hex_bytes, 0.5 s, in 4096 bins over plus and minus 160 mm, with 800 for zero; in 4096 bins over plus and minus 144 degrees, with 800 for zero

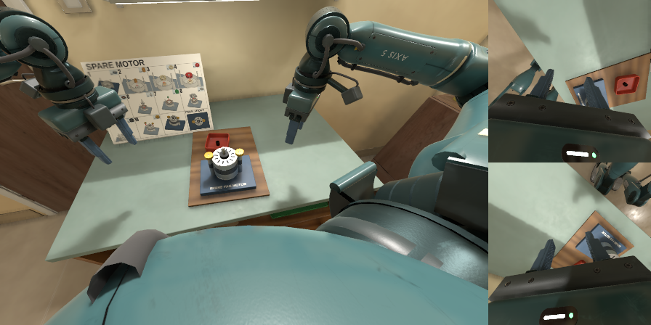R 134 279 342, 0 100 2, -51 1 -86, 59. L -292 270 271, 0 100 0, 43 0 90, 59. Base. Head -29 50. Camera 481, 0 76 64, 100 0 0

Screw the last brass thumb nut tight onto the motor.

9C2702794800800800767800800800800800800767800800800800800
